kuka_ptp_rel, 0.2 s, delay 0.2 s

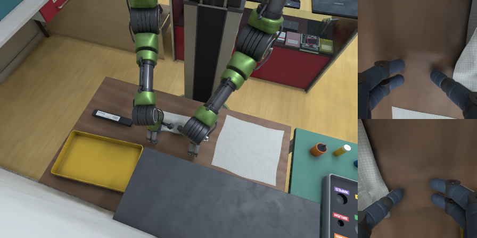R joints -16 5 66 9 -99 18, 417 -114 23, 17 -1 -99, 98 -4 17, 35, tips 0 -27 146, 12 25 147, -12 25 147. L joints -22 9 61 10 -98 18, 423 70 23, 17 -1 -98, -98 4 -17, 33, tips 0 26 145, 12 -25 146, -12 -25 146. Torso joints 833. Base. Camera 763 120 902, -45 -16 -88, -29 96 -2

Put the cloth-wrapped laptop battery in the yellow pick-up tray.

R: PTP_REL {A1 0.17, A2 -0.35, A3 2.34, A4 -0.01, A5 -1.99, A6 0.17}
R: GRIP(38.9)
R: SET_index({index_x 0.0, index_y 1.3, index_z 0.1})
R: SET_middle({middle_x 0.0, middle_y 1.0, middle_z 0.0})
L: PTP_REL {A1 0.10, A2 -0.32, A3 2.26, A4 0.02, A5 -1.93, A6 0.24}
L: GRIP(38.8)
L: SET_thumb({thumb_x 0.0, thumb_y 1.4, thumb_z 0.0})
L: SET_index({index_x 0.0, index_y -1.2, index_z 0.0})
